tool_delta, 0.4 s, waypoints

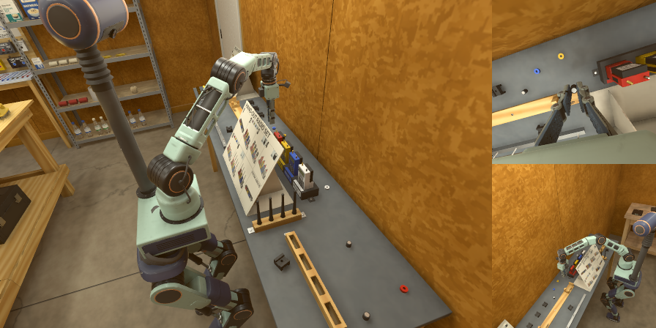R 70 607 1137, 2 100 0, 24 0 -97, 15. Base. Camera 1590, -5 61 79, 100 9 0

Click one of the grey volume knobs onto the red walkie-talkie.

R496586436500499497485 B500500500
